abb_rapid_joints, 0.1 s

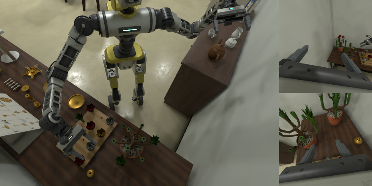R joints 37 42 -17 76 -102 64 -40, 606 -311 222, 60 51 -62, 65 -76 0, 67. L joints -16 58 81 122 111 -74 148, 319 421 559, 91 -41 -10, -42 -83 -36, 110. Torso joints 462. Base. Camera 733 -157 918, -45 20 -87, 26 96 8
T_ROB_R: MoveAbsJ [36.9,42.5,-17.2,76.4,-102.0,63.8,-40.4], vmax, fine, tool0;
T_ROB_R: g_MoveTo 66.5;
T_ROB_L: MoveAbsJ [-16.0,57.6,81.0,121.6,110.6,-74.3,148.3], vmax, fine, tool0;
T_ROB_L: g_MoveTo 110.0;
Set_torso [462.1];
Set_base [0.0,0.0,0.0];

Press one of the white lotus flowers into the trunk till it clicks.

T_ROB_R: MoveAbsJ [29.5,46.0,-12.6,78.4,-101.7,61.9,-40.7], vmax, fine, tool0;
T_ROB_L: MoveAbsJ [-16.0,57.8,81.0,121.6,110.6,-74.3,148.5], vmax, fine, tool0;
Set_torso [461.0];
Set_base [-0.1,0.0,0.0];
